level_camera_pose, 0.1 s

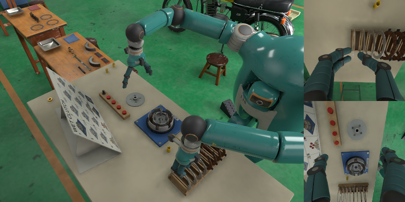R -61 645 764, 0 100 2, 75 -1 67, 126, tips 0 -75 146, 12 74 147, -12 74 147. L 124 699 340, 1 100 -1, 74 -1 67, 14, tips 0 16 145, 12 -15 147, -12 -15 146. Base. Camera 848, 1 72 69, 100 -1 0
R485661441500600502575499567126t500500500i500500500m500500500 L531675335501600499574499567014t500500500i500500500m500500500 B500500500

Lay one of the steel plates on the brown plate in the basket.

L531677335501600499574500567014
